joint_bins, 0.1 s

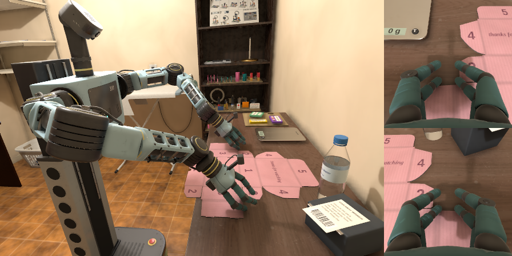R joints 97 43 -122 99 -141 47 -3, 622 -198 831, 69 0 -72, 0 -100 0, 24, tips 19 -20 131, 19 20 131, -19 20 131, -19 -21 131. L joints 98 42 -123 99 -140 46 -3, 623 199 830, 69 0 -72, -1 -100 0, 24, tips 19 20 131, 19 -20 131, -19 -20 131, -19 22 132. Torso joints 631. Base. Camera 566 -741 1270, -16 92 -36, 99 15 -7

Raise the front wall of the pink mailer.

132 128 129 129 133 130 124 56 128 128 128 128 128 128 128 128 128 128 128 128 133 129 128 130 133 130 125 54 128 128 128 128 128 128 128 128 128 128 127 128 129 128 128 128
